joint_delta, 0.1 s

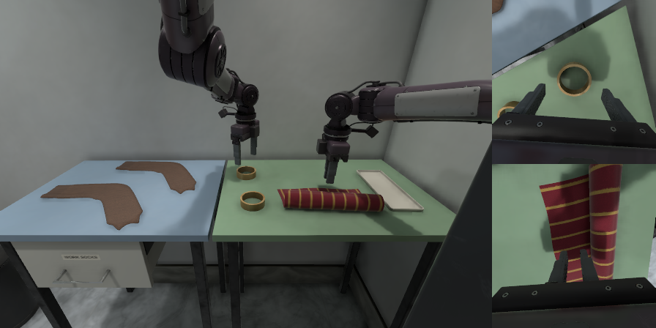R joints 7 2 -24 78 -32 -82 -30, 430 -55 68, 0 0 -100, -100 7 0, 20. L joints 31 9 -14 48 -48 -70 -66, 561 196 77, 0 0 -100, 86 -50 0, 92. Torso joints 917. Base. Camera -156 167 379, 91 4 -42, 4 -100 -1

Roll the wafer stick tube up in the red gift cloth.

B500500500
